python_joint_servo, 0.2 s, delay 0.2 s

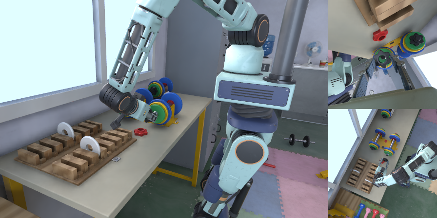R joints -63 67 -17 97 -25 67 -8, 360 119 88, 7 -87 -48, 97 -5 24, 52. Torso joints 441. Base. Camera 25 828 377, 33 -89 -31, -93 -36 5
arm.servo_j([-1.099, 1.172, -0.292, 1.699, -0.445, 1.173, -0.144])
arm.gripper.move(0.052)
torso.move(0.441)
base.move(0.000, 0.000, 0.000)

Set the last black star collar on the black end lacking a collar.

arm.servo_j([-1.131, 1.284, -0.341, 1.691, -0.463, 1.162, -0.023])
arm.gripper.move(0.035)
